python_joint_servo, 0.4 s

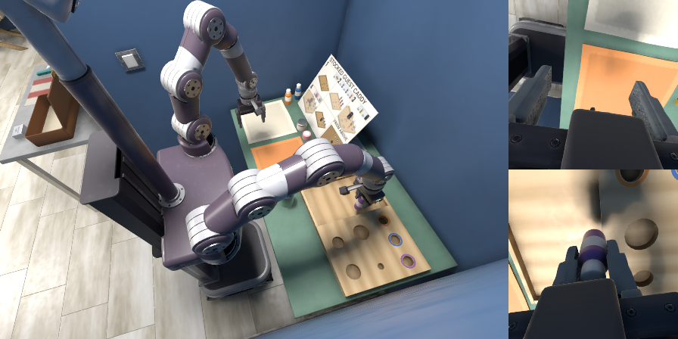R joints -5 51 14 69 0 40 -1, 581 -141 134, 11 2 -99, 10 -100 -1, 32. L joints 31 8 27 125 -1 19 60, 284 326 184, 0 1 -100, 100 0 0, 94. Torso joints 760. Base. Camera 155 -433 973, 8 54 -84, 96 -26 -7
right.servo_j([-0.090, 0.897, 0.244, 1.198, 0.008, 0.693, -0.011])
right.gripper.move(0.032)
left.servo_j([0.546, 0.146, 0.473, 2.187, -0.014, 0.334, 1.039])
left.gripper.move(0.094)
torso.move(0.760)
base.move(0.000, 0.000, 0.000)

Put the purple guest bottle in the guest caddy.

right.servo_j([-0.089, 0.898, 0.243, 1.198, 0.010, 0.694, -0.014])
right.gripper.move(0.026)
left.servo_j([0.543, 0.146, 0.472, 2.187, -0.016, 0.335, 1.043])
base.move(0.064, 0.029, -0.166)
